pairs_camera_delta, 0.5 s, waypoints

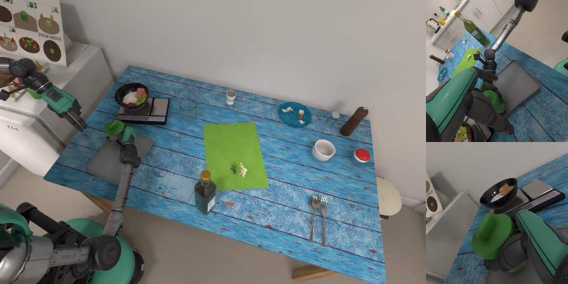R -435 -48 1046, -83 -15 54, 45 -74 50, 59, tips 15 6 124, 20 79 125, 5 81 125, -12 84 121, -28 88 110. L -534 -77 888, -2 54 84, -86 -43 26, 96, tips 16 9 124, 23 -103 125, 6 -103 126, -10 -40 66, -22 -39 60. Base. Camera 923, 3 -55 -84

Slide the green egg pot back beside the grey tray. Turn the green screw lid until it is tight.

R: position x=+0 y=+0 z=+0 rotation rx=-0.1 ry=+0.0 rz=+0.0 grip=+6 thumb thumb_x=+0 thumb_y=-3 thumb_z=+0 index index_x=+0 index_y=+3 index_z=+0 middle middle_x=+0 middle_y=+3 middle_z=+0 ring ring_x=+0 ring_y=+3 ring_z=+0 little little_x=+0 little_y=+3 little_z=-1 | L: position x=+0 y=+0 z=+0 rotation rx=+0.1 ry=+0.0 rz=+0.2 thumb thumb_x=+0 thumb_y=-1 thumb_z=+1 index index_x=+0 index_y=+0 index_z=+0 middle middle_x=+0 middle_y=+0 middle_z=+0 ring ring_x=+0 ring_y=+0 ring_z=+0 little little_x=+0 little_y=+0 little_z=+0 | base forward=+0 left=+0 turn_left=+0.0
